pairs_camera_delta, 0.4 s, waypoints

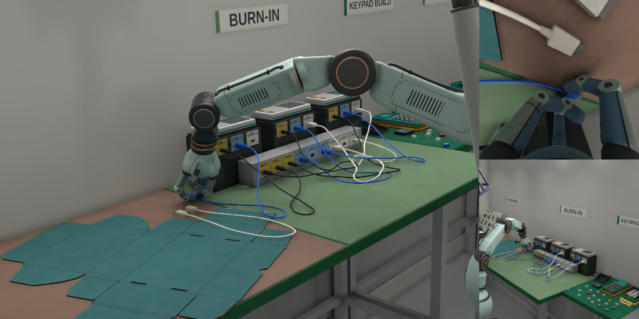R -102 103 1625, -9 86 51, -76 -39 51, 24, tips 0 28 100, 14 8 132, -14 8 132. Base. Camera 1338, -6 -96 -27

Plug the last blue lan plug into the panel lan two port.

position x=+0 y=+0 z=+0 grip=-8 thumb thumb_x=+0 thumb_y=+0 thumb_z=-1 index index_x=-5 index_y=-3 index_z=+0 middle middle_x=+6 middle_y=-3 middle_z=-1 | base forward=+0 left=+0 turn_left=+0.0
